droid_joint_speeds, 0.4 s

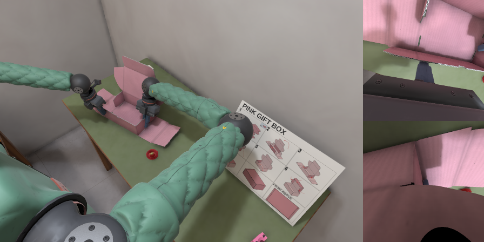R joints 75 12 -99 85 -81 83 -107, 662 152 24, -41 1 -91, -3 -100 0, 3. L joints 75 74 -100 125 68 -60 54, 595 362 66, 17 -15 -97, -5 -99 14, 0. Torso joints 739. Base. Camera 90 -420 959, 55 34 -76, 51 -86 -2

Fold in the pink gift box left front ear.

[0.00, 0.00, 0.00, 0.00, 0.00, 0.00, 0.00, 1.00, -0.06, 0.24, 0.03, -0.14, 0.46, 0.15, -0.58, 1.00, 0.000, 0.000, 0.000, 0.000]
